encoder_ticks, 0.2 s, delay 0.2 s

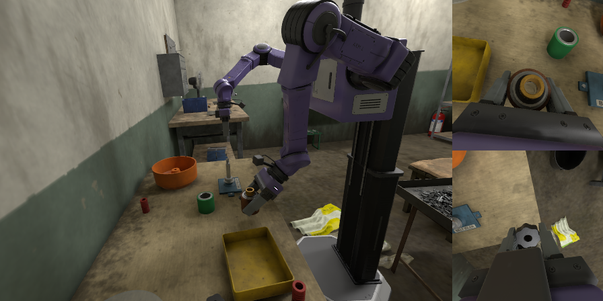R joints 116 32 47 96 92 72 -151, 521 -168 964, -1 0 -100, 1 -100 0, 42. L joints 117 24 3 127 -18 66 143, 463 295 855, 72 9 -69, 12 -99 0, 62. Torso joints 812. Camera 494 865 1246, 3 -94 -34, -100 -1 -7
3372,2412,2583,3146,3094,2871,334,42,3382,2323,2084,3492,1841,2803,3675,62,812

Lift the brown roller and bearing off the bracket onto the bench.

3373,2413,2583,3147,3094,2871,335,32,3360,2322,2090,3477,1834,2810,3676,52,812
